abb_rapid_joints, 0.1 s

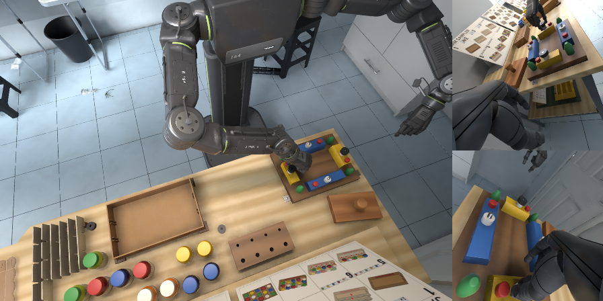R joints 80 21 -111 99 53 -35 36, 462 58 40, 0 0 -100, 48 88 0, 26, tips 11 10 105, 13 61 106, 5 37 62, -8 34 55, -18 32 50. L joints 79 76 -104 72 136 -56 -85, 472 465 77, 0 0 -100, -51 86 0, 26, tips 13 -12 105, 13 -65 105, 5 -37 62, -8 -33 55, -18 -33 50. Torso joints 675. Base. Camera 695 -289 845, -42 14 -90, 33 94 -1
T_ROB_R: MoveAbsJ [80.3,20.6,-111.2,98.5,53.4,-34.5,36.2], vmax, fine, tool0;
T_ROB_R: g_MoveTo 26.0;
T_ROB_R: Set_thumb [11.1,10.1,105.0];
T_ROB_R: Set_index [12.5,60.8,105.7];
T_ROB_R: Set_middle [5.1,36.7,62.1];
T_ROB_R: Set_ring [-8.5,33.6,55.4];
T_ROB_R: Set_little [-18.1,32.3,49.6];
T_ROB_L: MoveAbsJ [79.2,76.0,-103.9,71.6,136.4,-56.0,-85.3], vmax, fine, tool0;
T_ROB_L: g_MoveTo 25.9;
T_ROB_L: Set_thumb [12.8,-12.5,104.6];
T_ROB_L: Set_index [13.0,-65.4,104.9];
T_ROB_L: Set_middle [5.4,-36.5,62.1];
T_ROB_L: Set_ring [-8.1,-33.4,55.4];
T_ROB_L: Set_little [-17.7,-32.7,49.8];
Set_torso [675.3];
Set_base [0.0,0.0,0.0];

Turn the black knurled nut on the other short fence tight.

T_ROB_R: MoveAbsJ [79.2,28.5,-111.1,107.6,47.4,-36.0,38.8], vmax, fine, tool0;
T_ROB_R: g_MoveTo 15.4;
T_ROB_R: Set_thumb [17.1,21.1,105.0];
T_ROB_R: Set_index [12.5,60.3,104.9];
T_ROB_R: Set_middle [5.0,36.8,62.4];
T_ROB_R: Set_ring [-8.5,33.8,54.8];
T_ROB_R: Set_little [-17.6,32.3,48.9];
T_ROB_L: MoveAbsJ [79.5,76.2,-103.9,72.2,136.0,-55.7,-84.8], vmax, fine, tool0;
T_ROB_L: Set_thumb [12.9,-11.7,104.6];
T_ROB_L: Set_middle [5.4,-36.6,62.2];
T_ROB_L: Set_ring [-8.1,-33.5,55.5];
T_ROB_L: Set_little [-17.9,-33.2,49.4];
Set_base [0.1,0.1,0.0];
